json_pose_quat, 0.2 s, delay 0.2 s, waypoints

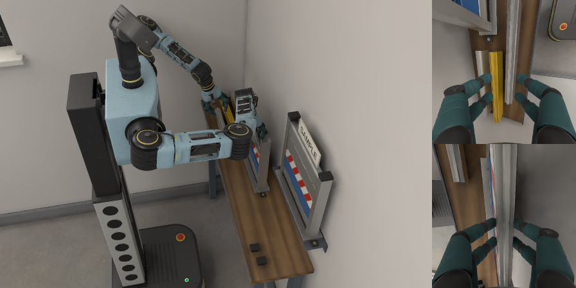R 489 78 170, 22 0 -97, 97 1 22, 19, tips 19 -18 129, 19 18 129, -19 17 129, -19 -18 130. L 387 326 141, 33 0 -95, -95 -1 -33, 37, tips 19 27 131, 19 -27 131, -19 -27 131, -19 27 131. Base. Camera 125 -1087 1309, 12 71 -69, 98 -19 -1
{"right": {"position": [0.489, 0.078, 0.170], "rotation": [0.079, 0.700, 0.706, 0.079], "gripper": 0.019, "thumb": [0.019, -0.018, 0.129], "index": [0.019, 0.018, 0.129], "middle": [-0.019, 0.017, 0.129], "ring": [-0.019, -0.018, 0.130]}, "left": {"position": [0.387, 0.326, 0.141], "rotation": [0.118, -0.700, 0.695, -0.116], "gripper": 0.037, "thumb": [0.019, 0.027, 0.131], "index": [0.019, -0.027, 0.131], "middle": [-0.019, -0.027, 0.131], "ring": [-0.019, 0.027, 0.131]}, "base": [0.000, 0.000, 0.000]}

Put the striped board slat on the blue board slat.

{"right": {"position": [0.489, 0.079, 0.151], "rotation": [0.079, 0.699, 0.706, 0.082], "gripper": 0.021, "thumb": [0.019, -0.020, 0.129], "index": [0.019, 0.020, 0.129], "middle": [-0.019, 0.020, 0.129], "ring": [-0.019, -0.020, 0.130]}, "left": {"position": [0.387, 0.327, 0.141], "rotation": [0.117, -0.697, 0.698, -0.113], "gripper": 0.038, "thumb": [0.019, 0.026, 0.131], "index": [0.019, -0.028, 0.131], "middle": [-0.019, -0.025, 0.131]}}
